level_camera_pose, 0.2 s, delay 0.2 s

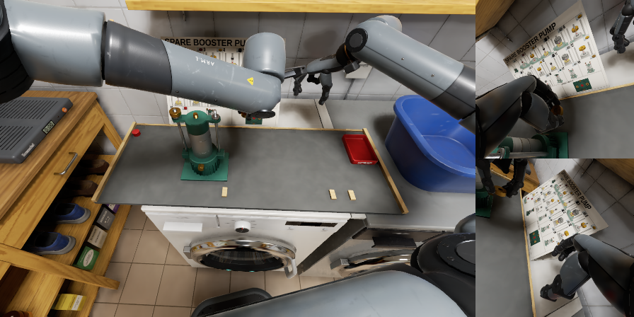R 228 381 559, 1 100 0, -74 1 68, 67, tips 16 5 124, 27 88 125, 6 89 125, -13 41 67. L 24 367 461, 1 100 1, 39 0 -92, 19, tips 17 -29 124, 25 -65 124, 6 -64 125, -13 -42 57. Base. Head -12 52. Camera 546, 0 78 62, 100 0 0
R557595390501600500426501568067t500500500i500500500m500500500r500500500 L506592365501600501539500408019t500500500i500500500m500500500r500500500 B500500500 E500500

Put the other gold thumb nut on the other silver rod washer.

R557595390501600500426501568068t500499500 L494574354500600500551500414004t502484496i499508498m500509497r500500499
